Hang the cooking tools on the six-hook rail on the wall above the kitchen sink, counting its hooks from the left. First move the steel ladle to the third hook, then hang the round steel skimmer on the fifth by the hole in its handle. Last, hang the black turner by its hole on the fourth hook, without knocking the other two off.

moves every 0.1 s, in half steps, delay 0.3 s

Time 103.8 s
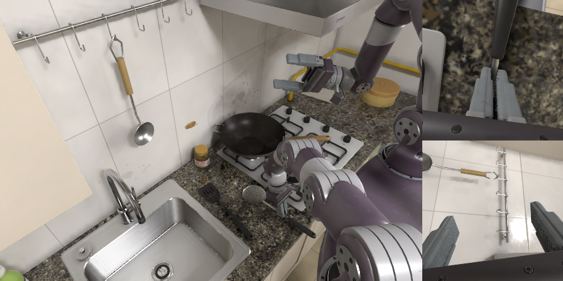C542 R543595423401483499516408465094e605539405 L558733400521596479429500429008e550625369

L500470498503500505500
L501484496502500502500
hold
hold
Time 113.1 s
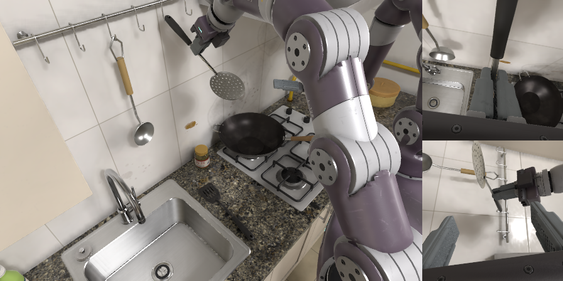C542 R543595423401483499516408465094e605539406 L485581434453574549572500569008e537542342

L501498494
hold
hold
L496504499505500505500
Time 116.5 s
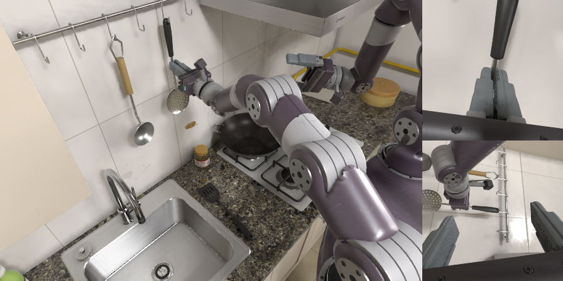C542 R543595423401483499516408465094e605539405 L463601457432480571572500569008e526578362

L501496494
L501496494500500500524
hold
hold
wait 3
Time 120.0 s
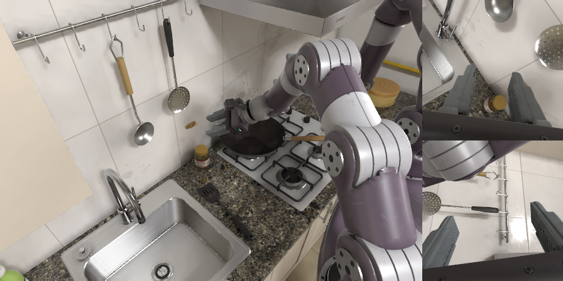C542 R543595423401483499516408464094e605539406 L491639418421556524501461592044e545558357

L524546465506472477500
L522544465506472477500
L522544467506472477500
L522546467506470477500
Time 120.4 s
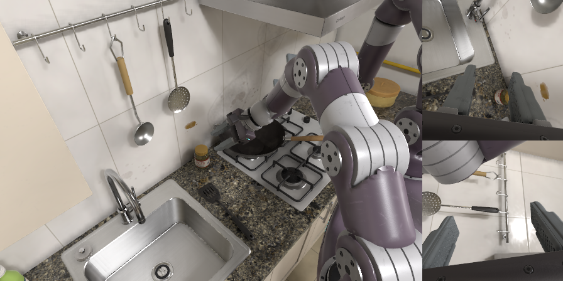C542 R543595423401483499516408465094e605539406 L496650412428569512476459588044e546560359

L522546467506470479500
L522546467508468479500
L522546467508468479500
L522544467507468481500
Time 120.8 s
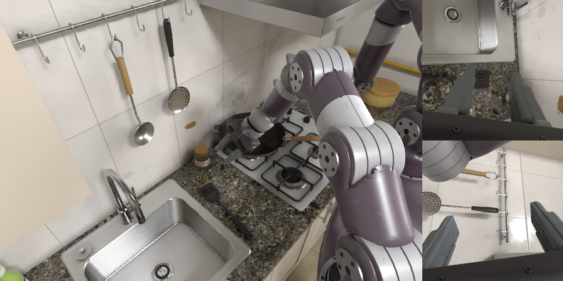C542 R543595423401483499516408465094e605539405 L501660406439579501451462578044e545563360

L523544469507468481500
L523544471507468483500
L521544471507468483500
L521542473507468483500
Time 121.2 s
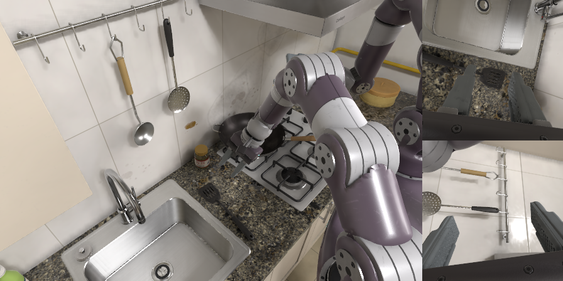C542 R543595423401483499516408465094e605539406 L506671399453588492427467560044e542567362

L521544471507466483500
L521544471507466485500
L519542473506466487500
L519544473508466487500
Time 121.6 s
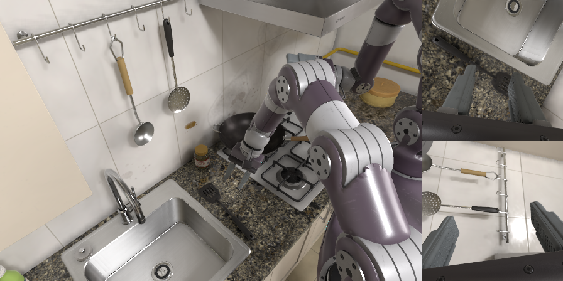C542 R543595423401483499516408465094e605539406 L510679394465593487413474542044e540570362

L520544475508466487500
L520542475506464489500
L518542477506464491500
L518542477508464491500
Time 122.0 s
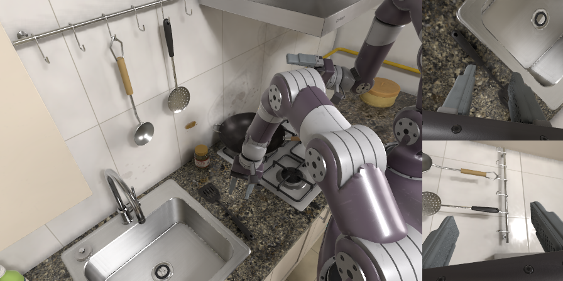C542 R543595423401483499516408465094e605539405 L514689389478596485403481517044e537575363

L516542476508464491500
L516542476506464491500
L516542476505464493500
L516542478505464493500
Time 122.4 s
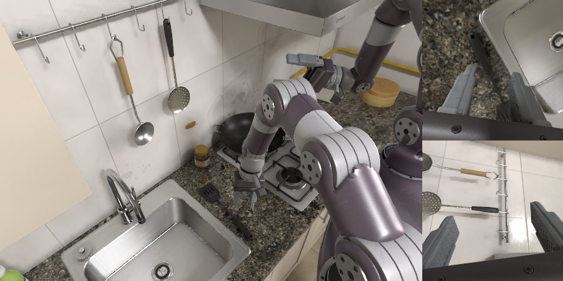C542 R543595423401483499516408465094e605539406 L518698385489598485401487490044e534581364

L516542478505464493500
L516540478505466493500
L515538480505468495500
L513532484505470495500
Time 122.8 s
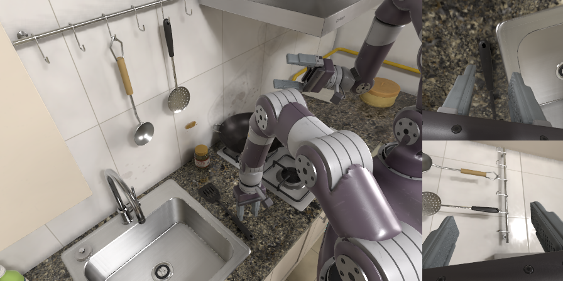C542 R543595423401483499516408465094e605539406 L521708381498599486407494464044e531587364

L509524485505478497500
L506516489504484499500
hold
hold
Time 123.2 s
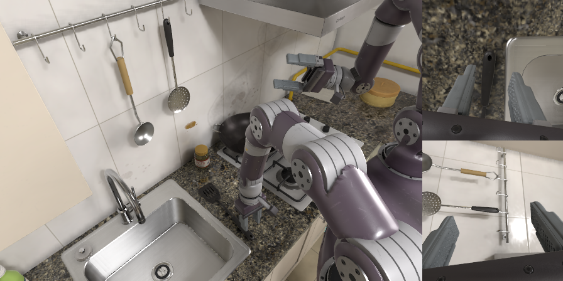C542 R543595423401483499516408465094e605539406 L524716378505599490417499444044e529593364

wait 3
L500500498
hold
hold
L500498498
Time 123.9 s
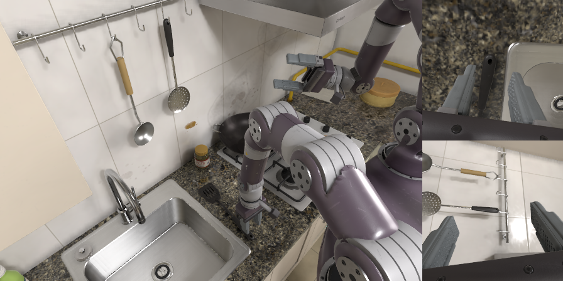C542 R543595423401483499516408465094e605539406 L524717377506599492420500440044e528595364

hold
L500500500500500500478
L490504513502500500500
L479510529506500503500
L466516549509500506500
L455524563511500508500
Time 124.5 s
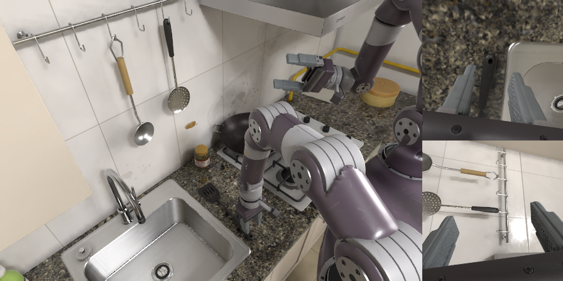C542 R543595423401483499516408465094e605539406 L524717378506599492420500440044e528595364

L450526571513500510500
L448526568513500510500
L456528560511500508500
L466532547509500506500
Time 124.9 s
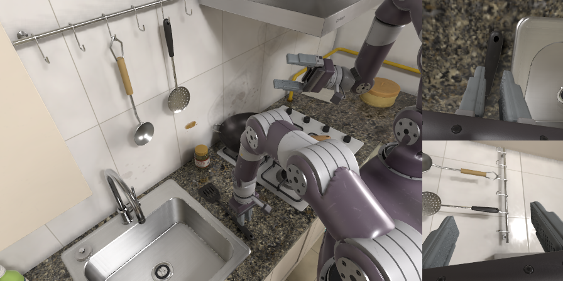C542 R543595423401483499516408465094e605539406 L518721388503600496420500440022e526601364

L477530531
L487522516
L495512505
hold
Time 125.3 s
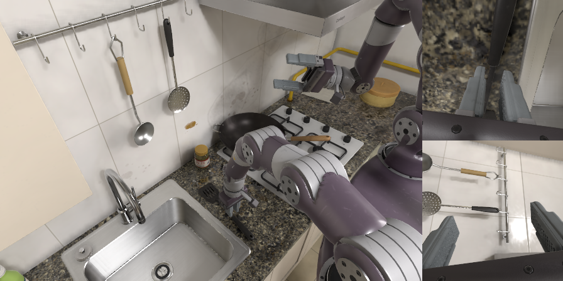C542 R543595423401483499516408465094e605539405 L508728401498600503420500440022e525613364

hold
hold
L501500496
L501504496
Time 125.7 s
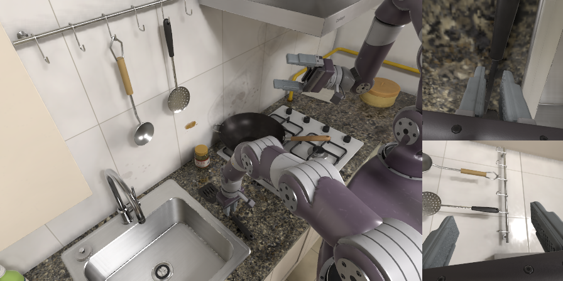C542 R543595423401483499516408465094e605539405 L506731403497600504420500440022e525619363

L501508496
L500508498
L500508498
L500508498
L500508498
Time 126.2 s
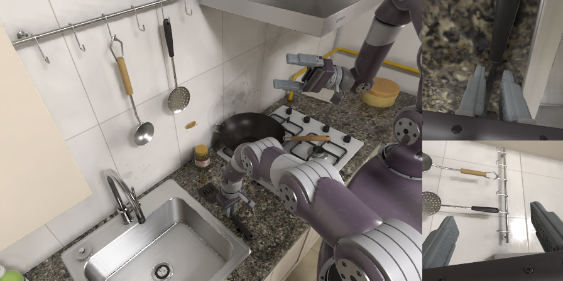C542 R543595423401483499516408465094e605539406 L506732403497600504420500440022e525620362

L500508498
L501508496
L501508496
L500508498
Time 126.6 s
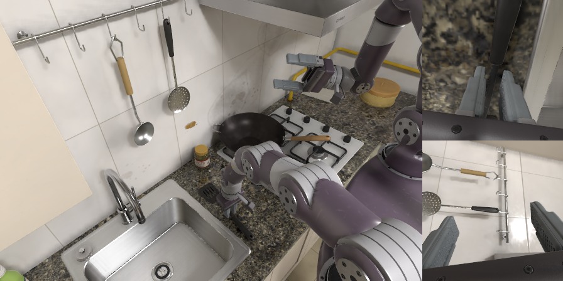C542 R543595423401483499516408465094e605539406 L506734403497600504420500440022e525622362

L500508498
L501508496
L500498498
hold
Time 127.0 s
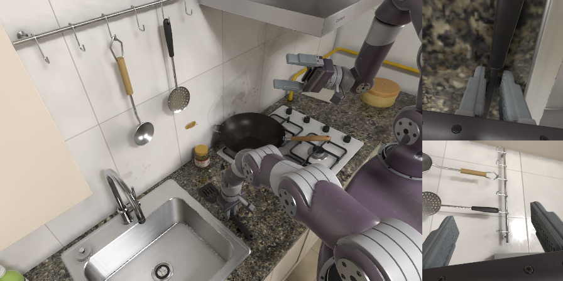C542 R543595423401483499516408465094e605539406 L506736403497600504420500440022e526625361

L500498498
hold
hold
hold
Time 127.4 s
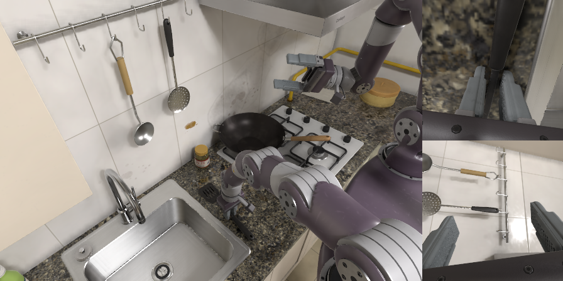C542 R543595423401483499516408465094e605539406 L507737403497600504420500440022e526626361

L500498498500500500478
hold
hold
L501498496
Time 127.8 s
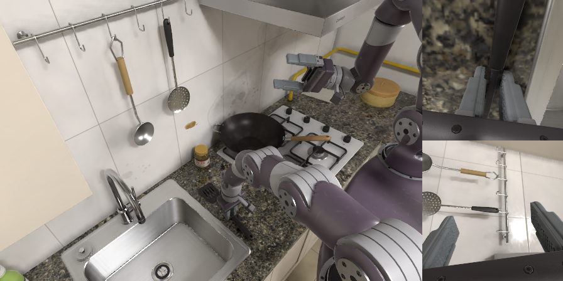C542 R543595423401483499516408465094e605539406 L507737403497600504420500440016e526626361

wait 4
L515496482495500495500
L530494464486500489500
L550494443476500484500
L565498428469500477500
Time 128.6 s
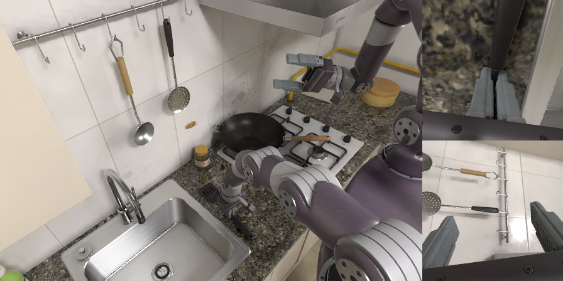C542 R543595423401483499516408465094e605539406 L507737403497600504420500440008e526626361

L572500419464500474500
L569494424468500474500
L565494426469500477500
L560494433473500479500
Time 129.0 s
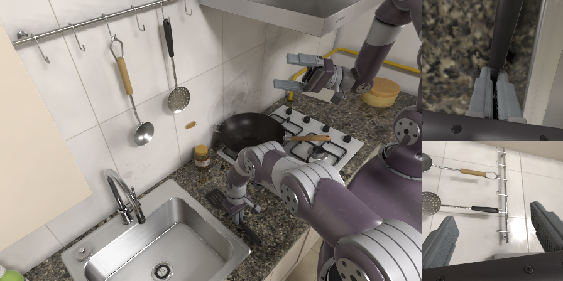C542 R543595423401483499516408465094e605539406 L518736391509599487420500440009e527623363

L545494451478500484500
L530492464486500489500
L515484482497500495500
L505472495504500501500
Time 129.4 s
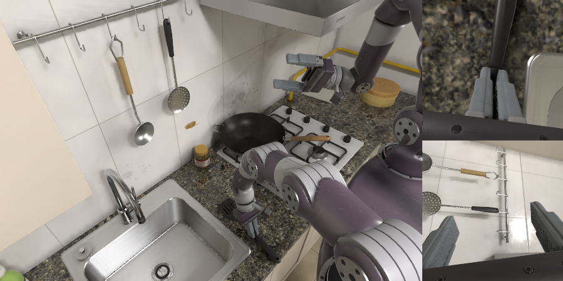C542 R543595423401483499516408465094e605539405 L529735379522593470420500440009e529624363

L500460500507500505500
L498454500509500508500
L498458500509500508500
L500472498
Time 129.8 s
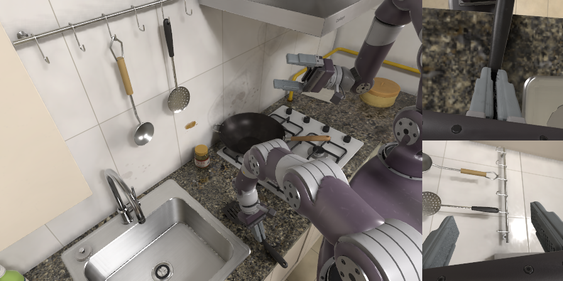C542 R543595423401483499516408465094e605539406 L533731375526591466420500440008e530617364

L500486498
L498494498500500500500
hold
L500498498
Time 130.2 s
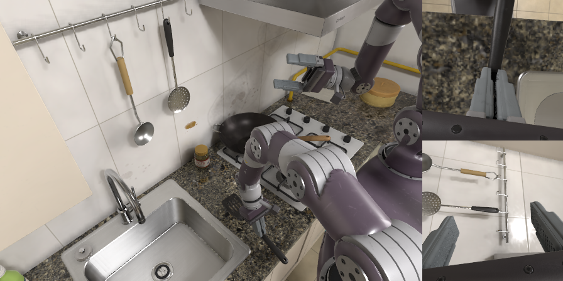C542 R543595423401483499516408464094e605539406 L533725375522593471420500440007e530609365

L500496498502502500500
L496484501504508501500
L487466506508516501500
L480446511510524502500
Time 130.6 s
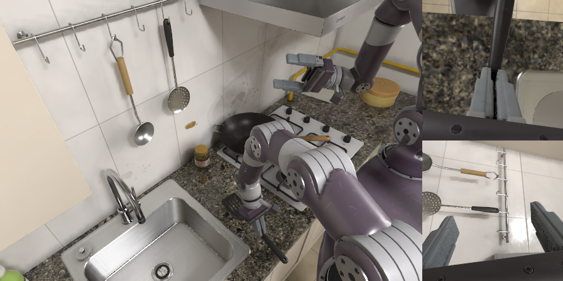C542 R543595423401483499516408465094e605539406 L533724375522593471420500440007e530608365

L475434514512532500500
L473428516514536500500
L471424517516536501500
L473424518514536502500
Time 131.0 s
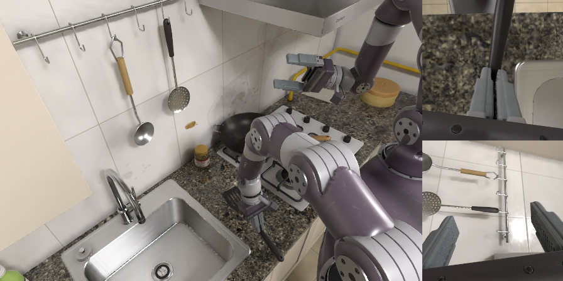C542 R543595423401483499516408465094e605539406 L530718377518595474414502449007e530601365

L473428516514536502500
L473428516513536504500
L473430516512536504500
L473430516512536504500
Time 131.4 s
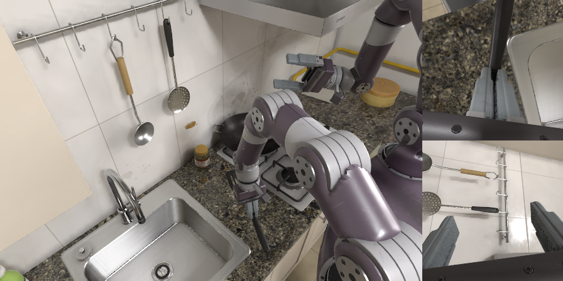C542 R543595423401483499516408464094e605539406 L525702381511597481404506473007e529585363

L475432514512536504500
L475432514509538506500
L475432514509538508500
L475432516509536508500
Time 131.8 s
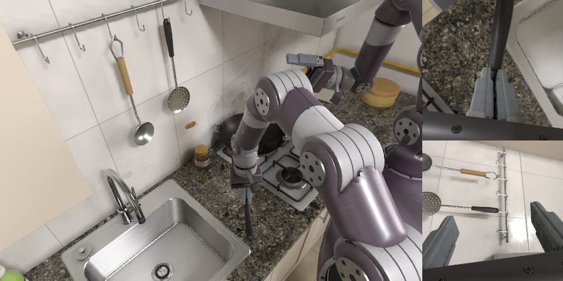C542 R543595423401483499516408465094e605539406 L519688384504599488400504500007e529572359

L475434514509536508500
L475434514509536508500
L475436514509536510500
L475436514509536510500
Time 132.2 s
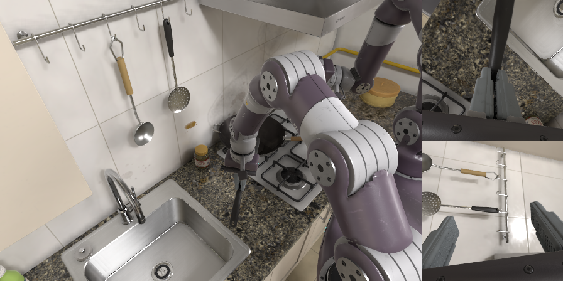C542 R543595423401483499516408465094e605539406 L514674388497600495404498528007e531561353

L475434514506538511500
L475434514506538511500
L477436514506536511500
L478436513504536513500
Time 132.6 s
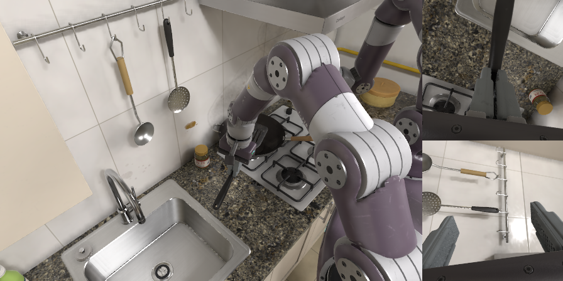C542 R543595423401483499516408465094e605539406 L508660391490599503415490552007e532552348

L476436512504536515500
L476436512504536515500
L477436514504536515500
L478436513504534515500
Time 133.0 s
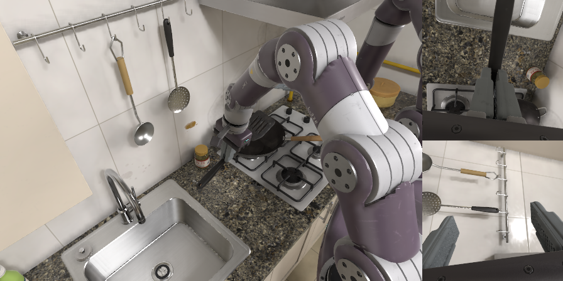C542 R543595423401483499516408465094e605539406 L503647395483598511434481573007e534545342

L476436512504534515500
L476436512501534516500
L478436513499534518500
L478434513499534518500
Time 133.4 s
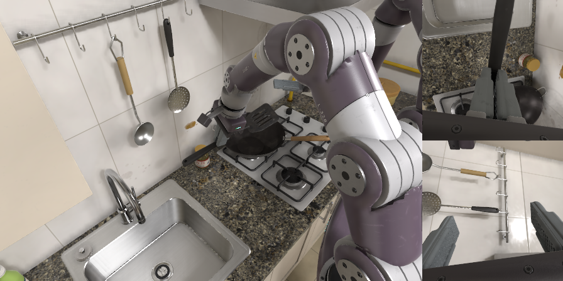C542 R543595423401483499516408465094e605539406 L498634398477596518458473587007e536540336

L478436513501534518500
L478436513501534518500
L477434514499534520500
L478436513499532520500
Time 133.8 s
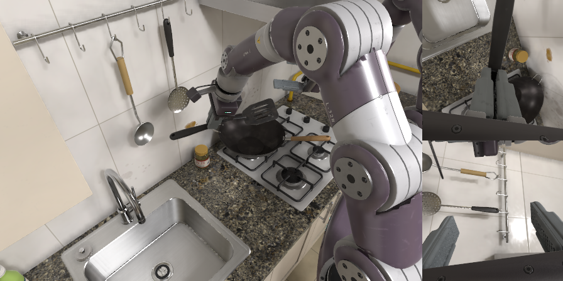C542 R543595423401483499516408465094e605539406 L493620401470592525485470594007e537536332

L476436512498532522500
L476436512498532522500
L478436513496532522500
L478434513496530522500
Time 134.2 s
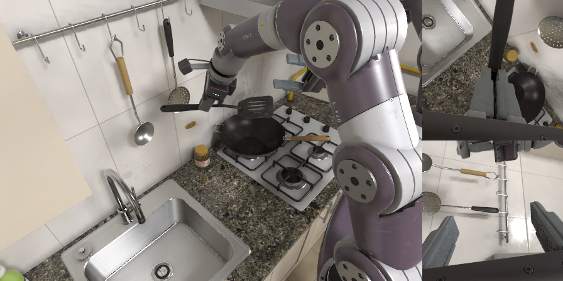C542 R543595423401483499516408464094e605539406 L489607404465588532513470595007e538533328

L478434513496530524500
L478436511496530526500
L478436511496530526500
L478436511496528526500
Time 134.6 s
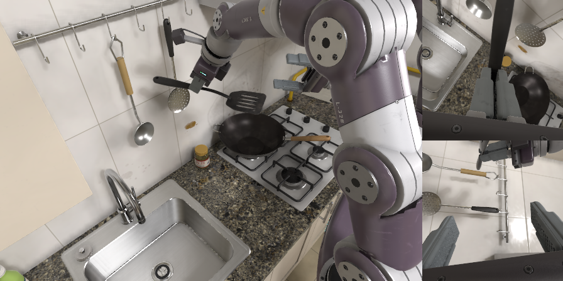C542 R543595423401483499516408465094e605539406 L484593408459583539539477589007e538532326

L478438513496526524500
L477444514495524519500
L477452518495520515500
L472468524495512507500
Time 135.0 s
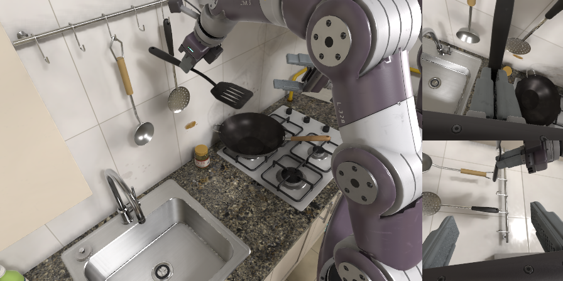C542 R543595423401483499516408465094e605539406 L479580411454576546561490579007e538531325

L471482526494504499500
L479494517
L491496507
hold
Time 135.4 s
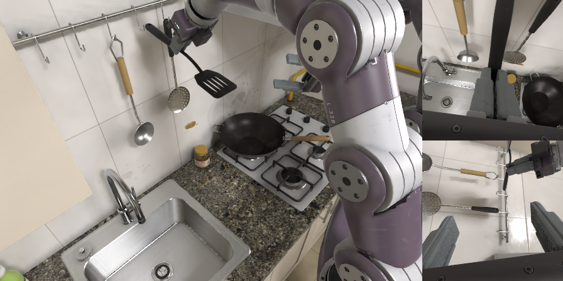C542 R543595423401483499516408464094e605539406 L474570415453573549572500569007e535533328

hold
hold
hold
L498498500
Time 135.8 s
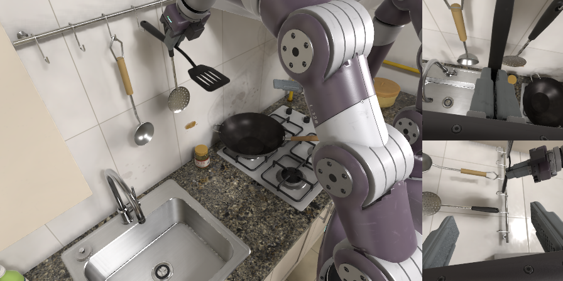C542 R543595423401483499516408464094e605539406 L471570418454575548572500569007e532537333

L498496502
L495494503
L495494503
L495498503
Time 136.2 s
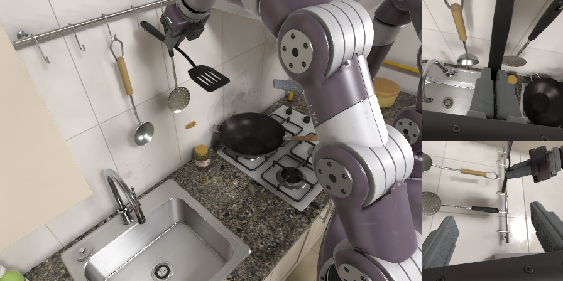C542 R543595423401483499516408465094e605539406 L470570419454575548572500569007e532537333

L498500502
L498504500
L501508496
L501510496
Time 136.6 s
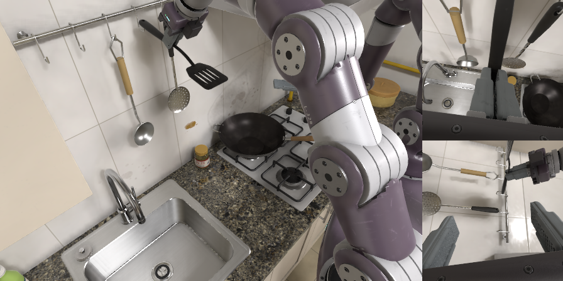C542 R543595423401483499516408465094e605539406 L469569420454575548572500569007e530539335

L501508496
L501508496
L501508496
L501510496
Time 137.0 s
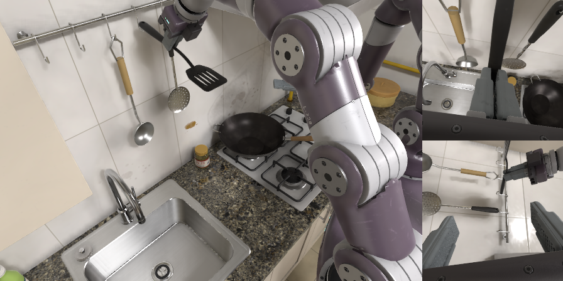C542 R543595423401483499516408465094e605539406 L469571421454575548572500569007e530539335

L499508496
L499506496
L501498496
L503496494498500498500
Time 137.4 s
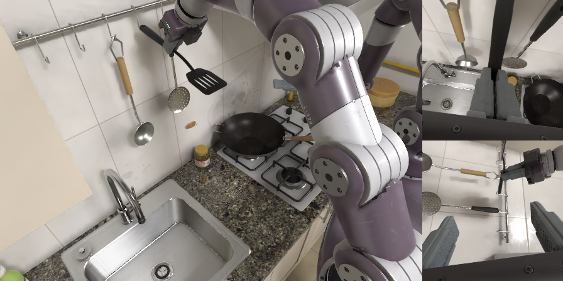C542 R543595423401483499516408465094e605539406 L469574421454575548572500569007e530539335

hold
hold
hold
L501498496
